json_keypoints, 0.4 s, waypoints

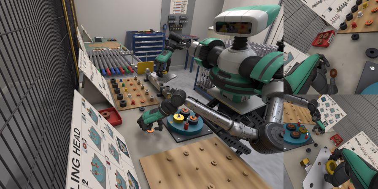R 406 -167 155, 0 1 -100, 90 44 0, 39, tips 15 19 124, 23 73 125, 6 73 125, -10 43 55, -22 42 51. L 593 104 1, 0 0 -100, -86 51 0, 24, tips 17 -20 107, 17 -74 108, 6 -43 74, -10 -40 66, -21 -39 60. Base. Camera 807 591 480, -29 -83 -48, -95 32 1
{"right": {"points": [406.1, -167.8, 275.1, 379.7, -180.2, 154.9, 432.8, -154.0, 155.2], "thumb": [15.2, 19.0, 124.0], "index": [23.5, 73.0, 125.2], "middle": [5.8, 73.5, 125.2], "ring": [-10.0, 43.4, 55.4], "little": [-21.9, 41.9, 50.8]}, "left": {"points": [593.2, 104.7, 120.9, 574.2, 115.3, 0.9, 612.0, 93.1, 0.9], "thumb": [16.6, -19.9, 106.8], "index": [16.6, -74.2, 107.8], "middle": [6.5, -43.2, 73.7], "ring": [-9.6, -40.4, 65.6], "little": [-21.0, -38.8, 59.7]}, "base": [0.0, 0.0, 0.000]}

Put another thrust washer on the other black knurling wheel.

{"right": {"points": [405.7, -167.7, 276.5, 386.2, -176.8, 156.4, 425.9, -157.2, 156.6], "thumb": [17.4, 51.9, 113.1], "index": [21.6, 56.0, 121.0], "middle": [5.5, 57.4, 120.2], "ring": [-10.1, 43.7, 55.2], "little": [-21.5, 41.9, 50.8]}, "left": {"points": [588.3, 104.3, 105.2, 569.2, 114.8, -14.9, 607.1, 93.0, -14.8], "thumb": [16.5, -19.8, 106.8], "index": [16.6, -73.5, 107.7], "middle": [6.5, -43.2, 73.8], "ring": [-9.6, -40.5, 65.7], "little": [-20.7, -38.8, 59.7]}}
